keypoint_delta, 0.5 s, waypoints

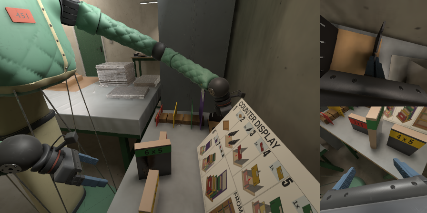R -216 393 339, 62 71 33, 57 -12 -82, 110. L 332 413 609, 39 92 -8, -19 0 -98, 3. Base. Camera 500, -2 44 90, 100 4 0

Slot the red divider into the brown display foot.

R500500500500500500500500500 L500502499496500481504500522 B500500500
